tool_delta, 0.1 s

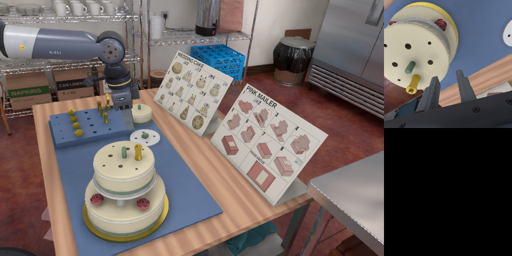R -145 448 714, 18 98 3, -19 0 98, 31. Base. Camera 1502, 5 53 84, 100 -9 0

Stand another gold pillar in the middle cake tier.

R517549515497499489500 B500500500
